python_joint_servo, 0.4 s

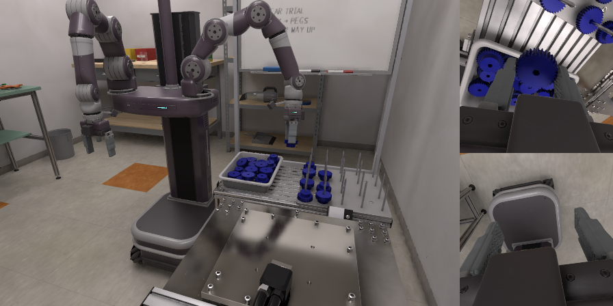R joints -17 17 43 109 0 10 16, 332 -106 131, 0 0 -100, 0 -100 0, 94. L joints 101 34 25 97 30 29 -20, 42 573 147, 24 2 -97, 92 31 24, 51. Torso joints 585. Base. Camera 1087 691 524, -87 -31 -39, -33 94 -2
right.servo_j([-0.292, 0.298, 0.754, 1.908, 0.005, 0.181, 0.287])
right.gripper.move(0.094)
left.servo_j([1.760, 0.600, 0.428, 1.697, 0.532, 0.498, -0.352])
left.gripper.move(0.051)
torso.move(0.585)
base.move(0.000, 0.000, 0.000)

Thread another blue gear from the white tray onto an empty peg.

right.servo_j([-0.292, 0.298, 0.754, 1.908, 0.004, 0.182, 0.288])
left.servo_j([1.707, 0.877, 0.218, 1.361, 0.086, 0.691, 0.074])
left.gripper.move(0.042)
